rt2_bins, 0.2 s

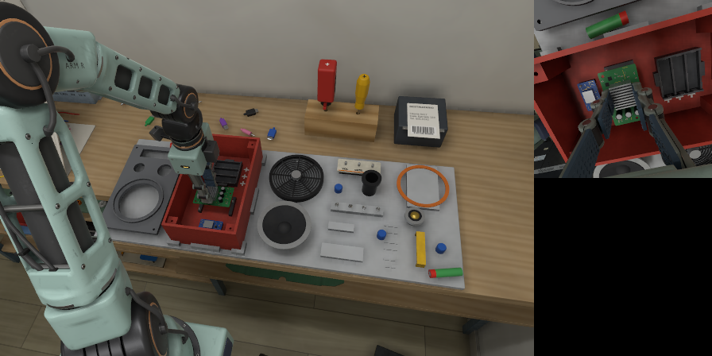R 419 30 94, -1 -1 -100, 100 -1 -1, 29. Base. Camera -47 -259 862, 55 17 -82, 17 -98 -9

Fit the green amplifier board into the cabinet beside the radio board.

0 128 129 113 128 128 128 218 128 128 128
